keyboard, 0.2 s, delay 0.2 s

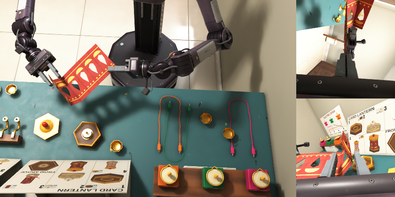R -354 1037 507, 65 0 -76, -72 32 -61, 36. L -126 1013 541, -97 22 10, -23 -95 -20, 1. Camera 2035, 2 92 38, 100 -2 0

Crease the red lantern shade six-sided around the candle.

R> d3 r3 w3 i8 l9 L> a1 r1 s2 k2 j2 x1
